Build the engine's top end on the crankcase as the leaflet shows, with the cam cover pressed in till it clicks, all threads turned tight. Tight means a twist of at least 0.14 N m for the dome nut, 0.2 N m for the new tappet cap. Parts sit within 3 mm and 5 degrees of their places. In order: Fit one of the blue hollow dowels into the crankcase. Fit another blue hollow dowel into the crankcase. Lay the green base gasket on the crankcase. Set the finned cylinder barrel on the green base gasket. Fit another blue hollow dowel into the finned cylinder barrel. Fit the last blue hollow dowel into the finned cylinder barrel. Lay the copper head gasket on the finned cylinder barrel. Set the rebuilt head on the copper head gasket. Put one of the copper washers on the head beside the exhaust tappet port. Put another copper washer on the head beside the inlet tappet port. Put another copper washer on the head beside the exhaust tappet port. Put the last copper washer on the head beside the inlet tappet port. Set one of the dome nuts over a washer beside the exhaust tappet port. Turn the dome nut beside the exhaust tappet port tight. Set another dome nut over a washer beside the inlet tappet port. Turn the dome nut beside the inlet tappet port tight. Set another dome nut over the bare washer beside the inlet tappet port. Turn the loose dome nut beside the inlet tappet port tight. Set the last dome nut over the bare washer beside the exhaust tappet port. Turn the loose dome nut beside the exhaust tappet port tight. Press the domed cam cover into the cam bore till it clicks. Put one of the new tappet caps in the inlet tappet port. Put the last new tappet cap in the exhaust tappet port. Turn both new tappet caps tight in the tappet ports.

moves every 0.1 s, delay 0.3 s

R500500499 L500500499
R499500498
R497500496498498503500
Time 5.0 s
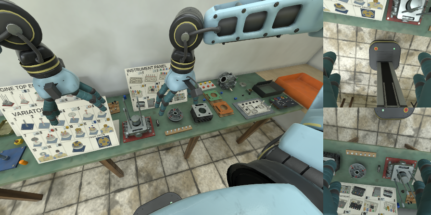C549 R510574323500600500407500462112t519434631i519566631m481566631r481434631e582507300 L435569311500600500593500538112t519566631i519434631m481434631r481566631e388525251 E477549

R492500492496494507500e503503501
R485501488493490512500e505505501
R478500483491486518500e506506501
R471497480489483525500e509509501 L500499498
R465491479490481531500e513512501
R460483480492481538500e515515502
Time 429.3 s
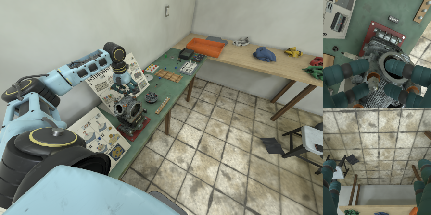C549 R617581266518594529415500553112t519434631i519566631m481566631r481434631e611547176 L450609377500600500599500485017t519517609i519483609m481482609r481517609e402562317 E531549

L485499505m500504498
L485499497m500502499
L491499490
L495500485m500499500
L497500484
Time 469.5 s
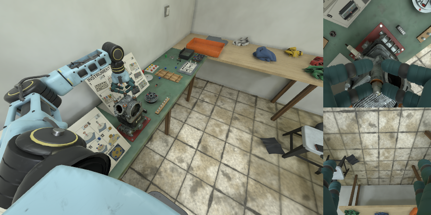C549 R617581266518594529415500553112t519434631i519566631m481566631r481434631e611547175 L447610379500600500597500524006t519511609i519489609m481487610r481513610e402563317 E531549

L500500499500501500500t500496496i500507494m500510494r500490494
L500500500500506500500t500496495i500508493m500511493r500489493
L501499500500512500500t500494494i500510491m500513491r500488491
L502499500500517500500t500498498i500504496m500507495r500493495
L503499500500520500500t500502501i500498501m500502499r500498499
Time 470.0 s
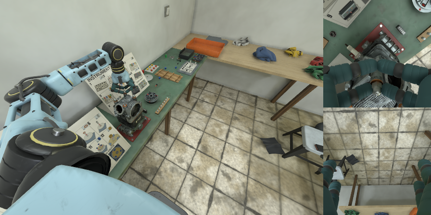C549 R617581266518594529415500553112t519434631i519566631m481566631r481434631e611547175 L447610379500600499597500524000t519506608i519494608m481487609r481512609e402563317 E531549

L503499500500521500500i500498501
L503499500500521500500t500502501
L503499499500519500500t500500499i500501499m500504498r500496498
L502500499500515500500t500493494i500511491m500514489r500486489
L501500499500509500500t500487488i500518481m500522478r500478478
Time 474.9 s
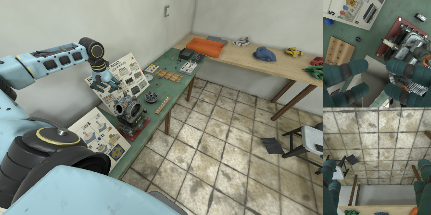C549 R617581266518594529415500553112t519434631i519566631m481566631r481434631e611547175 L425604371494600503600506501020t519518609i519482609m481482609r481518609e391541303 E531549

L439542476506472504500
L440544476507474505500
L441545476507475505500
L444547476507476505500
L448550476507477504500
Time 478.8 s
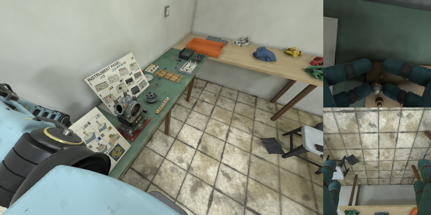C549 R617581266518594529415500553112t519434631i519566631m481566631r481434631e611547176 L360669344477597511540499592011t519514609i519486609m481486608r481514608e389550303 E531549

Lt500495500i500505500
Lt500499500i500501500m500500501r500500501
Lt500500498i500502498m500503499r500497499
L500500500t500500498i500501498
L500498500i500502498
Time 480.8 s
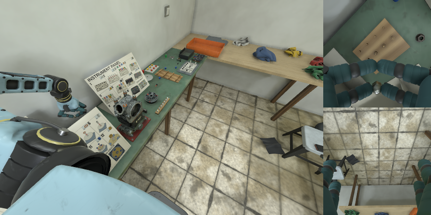C549 R617581266518594529415500553112t519434631i519566631m481566631r481434631e611547176 L381628355486599504596513525000t519507608i519493608m481487609r481513609e388529291 E531549

L542463507494542492500
L543467505495542492500
L544471502495541492500
L545476499496541493500
L546480497497541492500
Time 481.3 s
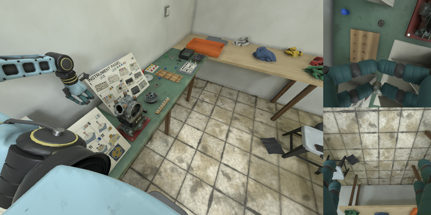C549 R617581266518594529415500553112t519434631i519566631m481566631r481434631e611547176 L400610360496600499592503462000t519507608i519493608m481487609r481513609e387530289 E531549

L547483494498542492500
L547487492499542491500
L546491490500541491500
L545494488500541490500
L544498486501540490500
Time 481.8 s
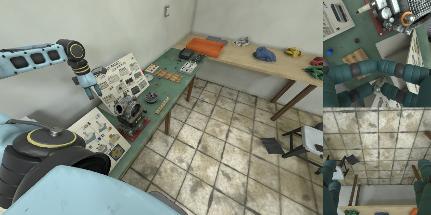C549 R617581266518594529415500553112t519434631i519566631m481566631r481434631e611547176 L420600359504600493550492414000t519507608i519493608m481487609r481513609e387534293 E531549

L544502486502540490500
L543505485502540490500
L541508485502539490500
L536509486503535490500
L531509488503530491500
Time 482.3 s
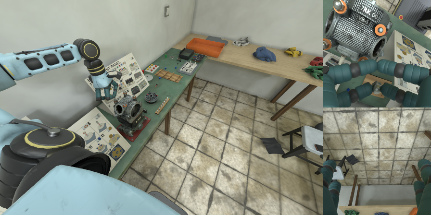C549 R617581266518594529415500553112t519434631i519566631m481566631r481434631e611547176 L440599354513599489488491401000t519507608i519493608m481487609r481513609e388538297 E531549

L523507490502523492500
L517505493502516494500
L510503496501510496500
hold
L501500498
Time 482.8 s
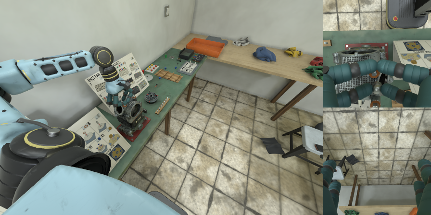C549 R617581266518594529415500553112t519434631i519566631m481566631r481434631e611547175 L455603348519597485443499418000t519507608i519493608m481487609r481513609e390544302 E531549

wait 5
L499499499
hold
L499500499
L499500499
hold
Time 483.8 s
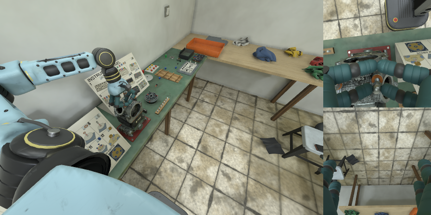C549 R617581266518594529415500553112t519434631i519566631m481566631r481434631e611547175 L457603348521597484438500422000t519507608i519493608m481487609r481513609e390544303 E531549

hold
L499501499
L499504500
L499506500
L499507500
L499507499501503500500
L499506498501508501500
L498504496501519501500
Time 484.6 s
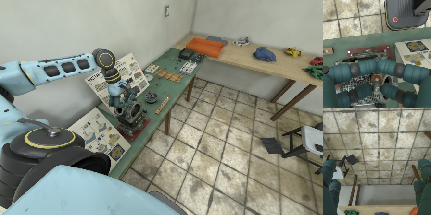C549 R617581266518594529415500553112t519434631i519566631m481566631r481434631e611547176 L456605348521597484438500422000t519507608i519493608m481487609r481513609e390544303 E531549

L496502495501529501500
L495501495500538501500
L494501495499540501500
L494500496499536500500
L495500497499527500500
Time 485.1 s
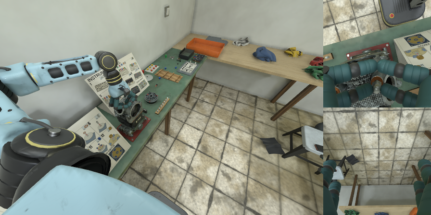C549 R617581266518594529415500553112t519434631i519566631m481566631r481434631e611547176 L455607347515597481420501440000t519507608i519493608m481487608r481512608e392547306 E531549

L497500498499516500500
L499500498499508500500
hold
hold
hold
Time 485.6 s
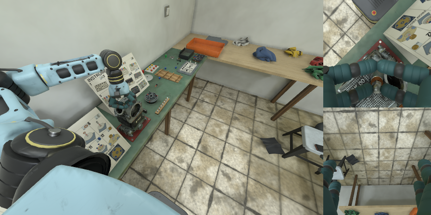C549 R617581266518594529415500553112t519434631i519566631m481566631r481434631e611548175 L453607346506597475402500478000t519507608i519493608m481487608r481512608e393550308 E531549

Lt500501501i500499500r500499500
Lt500505501i500496500m500499500r500501500
L499501499t500509501i500492501m500497501r500504501
Lt500509501i500491501m500496501r500504501
Lm500496501r500504501
Lt500503500
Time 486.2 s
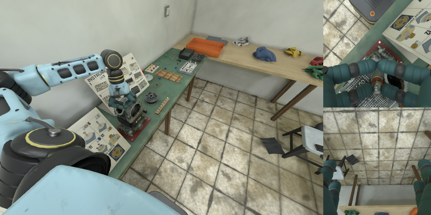C549 R617581266518594529415500553112t519434631i519566631m481566631r481434631e611547175 L453607346505597475402500480002t519509609i519491608m481487608r481513608e393550309 E531549

L500499499m500499500r500501500
hold
L500500499502500500500
L500500499505500501500
L499501499510500502500
L499502498516500504500
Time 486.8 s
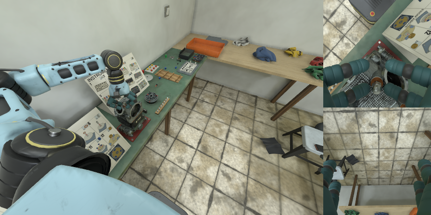C549 R617581266518594529415500553112t519434631i519566631m481566631r481434631e611547175 L453607346505597475402500480018t519517609i519483609m481483609r481517609e393550309 E531549

L499503498518500504500
L500502498515500503500
L500501499510500502500
hold
hold
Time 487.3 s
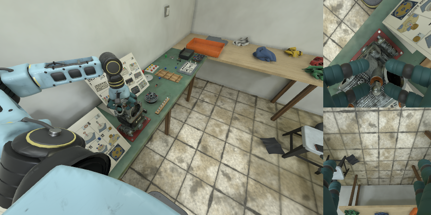C549 R617581266518594529415500553112t519434631i519566631m481566631r481434631e611547176 L453608346501600494402500480018t519517609i519483609m481483609r481517609e391546305 E531549

hold
hold
L499500503
L497501507
L493501506
L490501501
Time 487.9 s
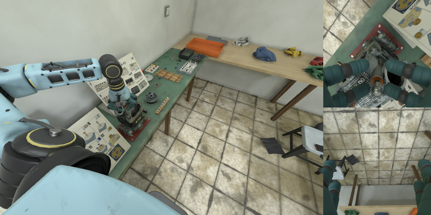C549 R617581266518594529415500553112t519434631i519566631m481566631r481434631e611547175 L453608346499600500402499480018t519517609i519483609m481483609r481517609e391545304 E531549

L493500494
L499499489
L501499485
L502500484
L509500490m500504498
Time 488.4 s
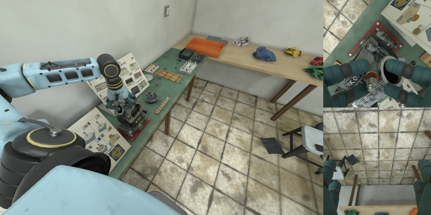C549 R617581266518594529415500553112t519434631i519566631m481566631r481434631e611547175 L451609348500600500402500480018t519517609i519483609m481482610r481517609e390543302 E531549

L515500498
L512500506m500502499
L504500511
L499500513m500499500
L497499513
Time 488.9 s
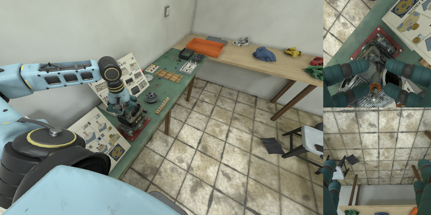C549 R617581266518594529415500553112t519434631i519566631m481566631r481434631e611548176 L454609344499600500402499480018t519517609i519483609m481483609r481517609e390544303 E531549

L491500508
L484500501r500497499
L487500493
L495499487r500499500
L500499484
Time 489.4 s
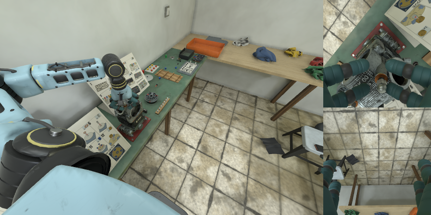C549 R617581266518594529415500553112t519434631i519566631m481566631r481434631e611547176 L454609349500600500402500480018t519517609i519483609m481483609r481519610e392547306 E531549

L501500484m500503499
L508500490
L515500498m500504499
L513500506m500502500
L504500511m500501500
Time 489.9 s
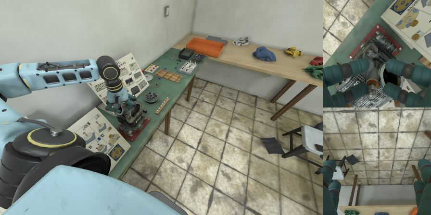C549 R617581266518594529415500553112t519434631i519566631m481566631r481434631e610548175 L451609344499600500402499480018t519517609i519483609m481480610r481517609e389542301 E531549

L499499513m500499500
L497499513r500499499
L491500509
L484500501r500497498
L487500493
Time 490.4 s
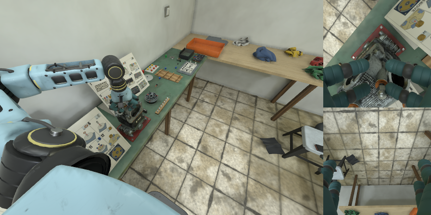C549 R617581266518594529415500553112t519434631i519566631m481566631r481434631e611547176 L455609347499600500402499480018t519517609i519483609m481484609r481519610e391546306 E531549

L495499487r500499500
L500499484
L501500484m500503499
L508500491
L515500499
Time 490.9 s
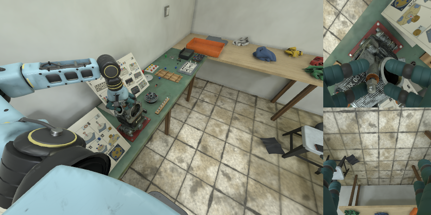C549 R617581266518594529415500553112t519434631i519566631m481566631r481434631e611548175 L451609347500600500402500480018t519517609i519483609m481481610r481517609e390543302 E531549

L513500506
L504500511
L499500513
L497499513
L490500508
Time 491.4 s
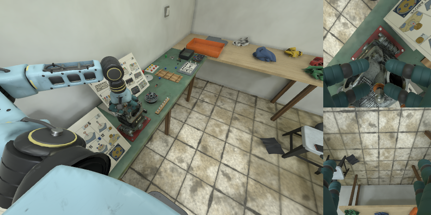C549 R617581266518594529415500553112t519434631i519566631m481566631r481434631e611547176 L455609345499600500402499480018t519517609i519483609m481483609r481517609e391546305 E531549

L484500501r500497498
L487500493
L495499487
L500499484
L502500484m500502499e496498494
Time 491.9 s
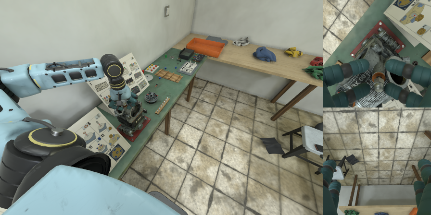C549 R617581266518594529415500553112t519434631i519566631m481566631r481434631e611547175 L452609349500600500402500480018t519517609i519483609m481483609r481517609e391545304 E531549

L508500490r500500501
L515499498
L512500506
L504500511
L499500513
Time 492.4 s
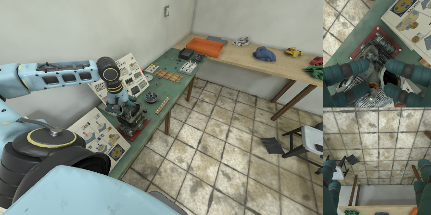C549 R617581266518594529415500553112t519434631i519566631m481566631r481434631e611548176 L452609344499600500402499480018t519517609i519483609m481482610r481517609e389542302 E531549

L497499513r500499499
L491500508
L484500501
L487500493
L495499487
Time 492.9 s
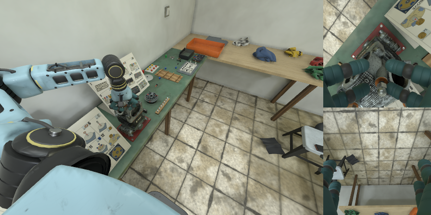C549 R617581266518594529415500553112t519434631i519566631m481566631r481434631e611547176 L455609348499600500402499480018t519517609i519483609m481483609r481519611e392547306 E531549

L500499484
L501500484
L508500490
L515500498m500503498
L513500507m500502499
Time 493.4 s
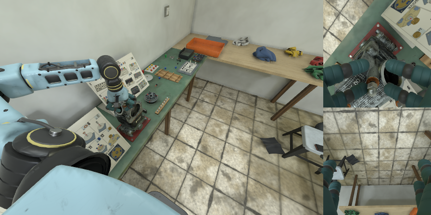C549 R617581266518594529415500553112t519434631i519566631m481566631r481434631e610547175 L451609346499600500402499480018t519517609i519483609m481481610r481517609e389543302 E531549

L504500511m500501500
L499500513
L497499513m500499500
L490500508
L484500501r500497499
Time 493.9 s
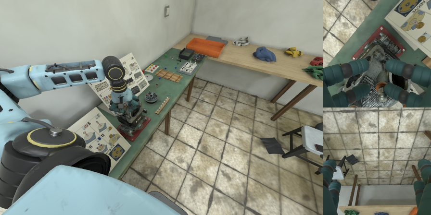C549 R617581266518594529415500553112t519434631i519566631m481566631r481434631e611547176 L455609345499600500402499480018t519517609i519483609m481484609r481518609e391546305 E531549

L487500493
L495499487
L500499484
L501500484m500503499
L503500490
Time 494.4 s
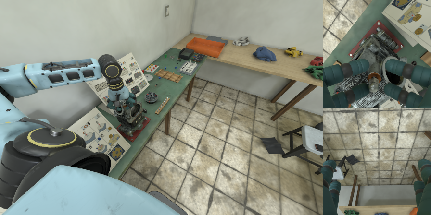C549 R617581266518594529415500553112t519434631i519566631m481566631r481434631e611547175 L451609348500600500402500480018t519517609i519483609m481482609r481517609e390543302 E531549

L507500496m500504499
L507500500m500502500
hold
Lm500499500
hold
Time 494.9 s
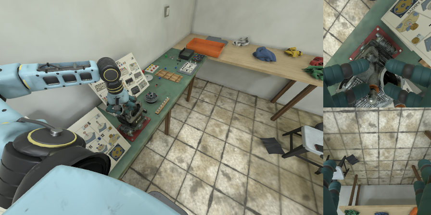C549 R617581266518594529415500553112t519434631i519566631m481566631r481434631e611547176 L452609344499600500402499480018t519517609i519483609m481483609r481517609e390542302 E531549

hold
hold
L504498500501500499500
L508498502
L506498506
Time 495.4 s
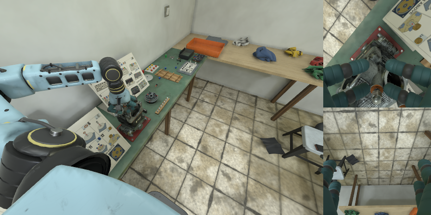C549 R617581266518594529415500553112t519434631i519566631m481566631r481434631e611547176 L454610344499600500402499480018t519517609i519483609m481483609r481517609e390543303 E531549

L500499509
L497499512
L496499514
L491500509
L484500502500500500500
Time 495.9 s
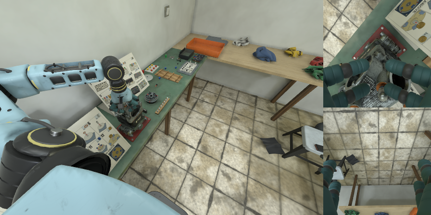C549 R617581266518594529415500553112t519434631i519566631m481566631r481434631e611547176 L455609345500600500402500480018t519517609i519483609m481483609r481518610e391545305 E531549

L487500493r500498499
L495499487
L500499484r500500499
L502500484r500501500
L508500490m500503499
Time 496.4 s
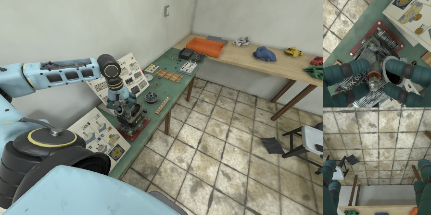C549 R617581266518594529415500553112t519434631i519566631m481566631r481434631e611547175 L451609348501600501402501480018t519517609i519483609m481482609r481517609e390542302 E531549

L515500498m500504499
L512500506m500502499
L504500511m500501500
L499500513
L497499513r500499500
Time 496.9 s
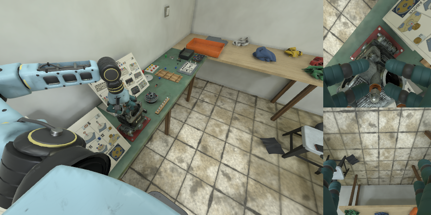C549 R617581266518594529415500553112t519434631i519566631m481566631r481434631e611547176 L454609344500600501402500480018t519517609i519483609m481483609r481517609e390543303 E531549

L491500508
L484500500r500497499
L486500492
L494499487
L500499484
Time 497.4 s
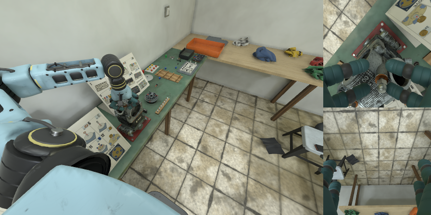C549 R617581266518594529415500553112t519434631i519566631m481566631r481434631e611547176 L454609349501600500402501480018t519517609i519483609m481483609r481519610e392546305 E531549

L502500483
L508500489m500503498
L515500498
L513500507
L504500512
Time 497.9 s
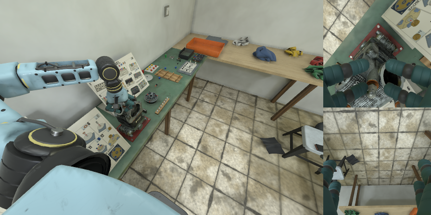C549 R617581266518594529415500553112t519434631i519566631m481566631r481434631e610548175 L451609344500600501402500480018t519517609i519483609m481481610r481517609e389541301 E531549

L499500513
L497499513
L491500508
L484500501
L487500492r500498499
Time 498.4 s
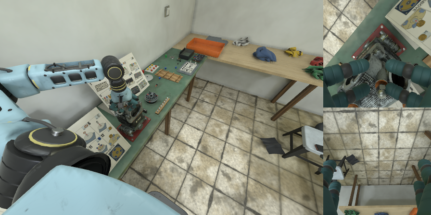C549 R617581266518594529415500553112t519434631i519566631m481566631r481434631e611547176 L455609347500600500402500480018t519517609i519483609m481483609r481519610e391545305 E531549

L494499486
L500499484
L501499484m500502500
L508499490m500503499
L515500498
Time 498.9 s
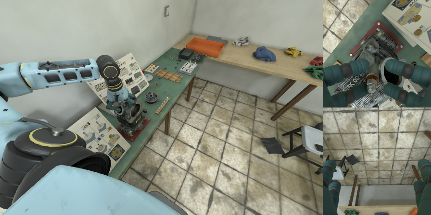C549 R617581266518594529415500553112t519434631i519566631m481566631r481434631e611547175 L451609347500600501402501480018t519517609i519483609m481481610r481517609e390542302 E531549

L513500506
L504501511
L499500513
L497499513
L491500509
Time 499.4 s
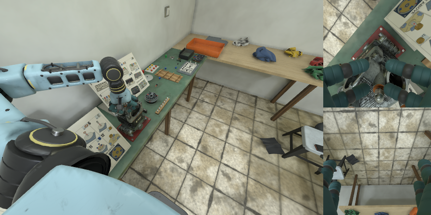C549 R617581266518594529415500553112t519434631i519566631m481566631r481434631e611547176 L455609345500600501402500480018t519517609i519483609m481483609r481517609e391544304 E531549

L484500502
L487500493
L495499487
L500499484
L501499484m500502499
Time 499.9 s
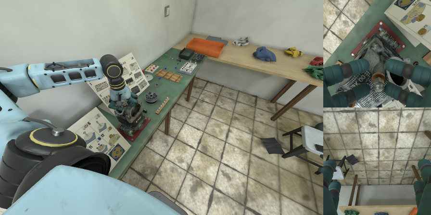C549 R617581266518594529415500553112t519434631i519566631m481566631r481434631e611547175 L452610349500600500402501480018t519517609i519483609m481483609r481517609e391544304 E531549

L508499490
L515500498
L513500506
L504501511
L499500513
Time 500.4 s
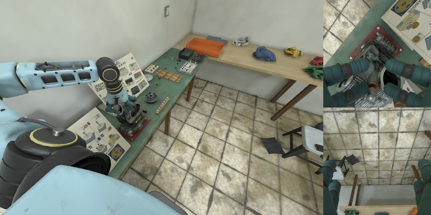C549 R617581266518594529415500553112t519434631i519566631m481566631r481434631e611548176 L452609344500600501402500480018t519517609i519483609m481482610r481517609e389541301 E531549

L497500513
L491500508
L484500501
L486500493
L494499487
